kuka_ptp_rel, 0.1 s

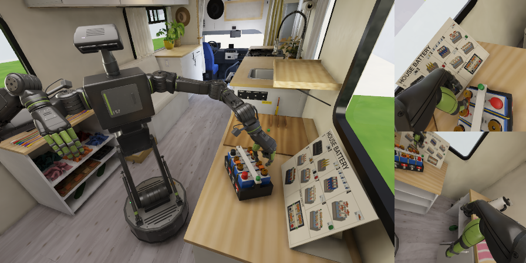R joints 86 62 -46 129 -91 96 -138, 386 -219 379, 0 0 -100, 92 39 0, 96, tips 15 -12 123, 21 106 124, 4 106 125, -13 107 122, -28 104 102. L joints 75 53 -71 71 55 -65 44, 635 422 182, -1 1 -100, -92 -39 0, 15, tips 15 -25 124, 15 -68 126, 6 -43 74, -10 -40 66, -21 -39 59. Torso joints 456. Base. Camera 1012 -47 726, -75 35 -56, 47 88 -7

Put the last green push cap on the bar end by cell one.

R: PTP_REL {A1 -0.37, A2 0.45, A3 0.07, A4 -0.24, A5 0.00, A6 -0.38, A7 -0.59}
L: PTP_REL {A1 0.12, A2 -0.34, A3 -0.08, A4 -0.14, A5 -0.19, A6 -0.21, A7 0.12}
L: GRIP(15.0)
SET_base({forward -14.9, left 19.1, turn_left 1.73})
